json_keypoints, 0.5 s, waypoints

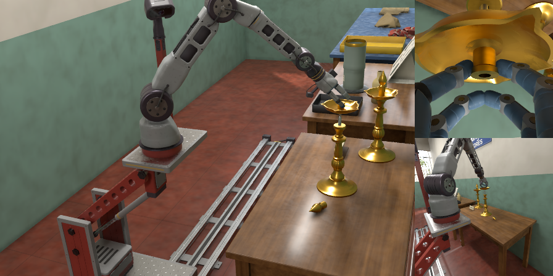R 829 387 1141, 57 36 -74, -54 84 -1, 20, tips 19 -17 147, 18 19 147, -18 5 141, -18 -5 141. Base. Camera 1137 -1491 1844, -40 82 -41, 91 41 -7
{"arm": {"points": [760.6, 344.6, 1229.3, 839.9, 370.6, 1140.8, 818.5, 404.3, 1140.6], "thumb": [18.9, -16.7, 146.8], "index": [18.4, 19.3, 146.8], "middle": [-18.4, 5.1, 141.4], "ring": [-18.4, -5.0, 141.4]}, "base": [0.0, 0.0, 0.000]}

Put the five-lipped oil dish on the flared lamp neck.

{"arm": {"points": [760.0, 344.6, 1189.9, 835.2, 376.7, 1101.2, 821.6, 398.1, 1101.1], "thumb": [18.2, 9.4, 133.8], "index": [16.4, -19.7, 124.8], "middle": [-18.4, -15.7, 129.3], "ring": [-18.4, 15.8, 129.3]}, "base": [0.0, 0.2, 0.000]}
